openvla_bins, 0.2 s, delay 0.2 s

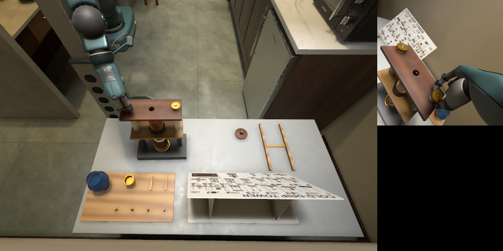R -202 -64 584, 1 54 84, 30 80 -51, 5, tips 1 32 124, 28 60 126, 6 44 70. Base. Camera 787, -1 -53 -85

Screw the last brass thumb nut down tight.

128 128 128 128 128 128 0 131 128 128 126 128 128 128 128 128 128 128 128
